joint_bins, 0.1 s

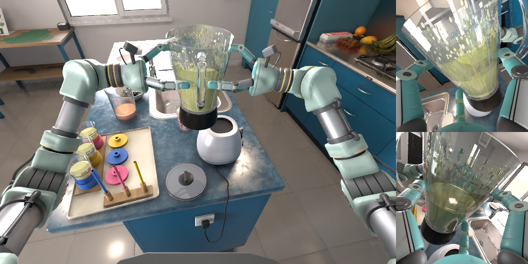R joints 54 29 -27 93 126 -65 72, 596 -55 407, 26 97 -1, 96 -26 -10, 122, tips 0 -80 145, 50 44 145, -48 37 146. L joints 55 24 -21 89 126 -77 76, 598 47 406, 21 -98 -6, -97 -21 9, 120, tips 0 80 145, 46 -44 146, -50 -36 146. Torso joints 503. Base. Head 0 43. Camera 114 0 643, 73 0 -69, 0 -100 0

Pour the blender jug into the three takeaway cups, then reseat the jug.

128 128 128 128 128 128 128 192 128 128 128 128 128 128 128 128 128 128 128 128 128 128 128 128 189 128 128 128 128 128 128 128 128 128 128 131 107 131 128 128
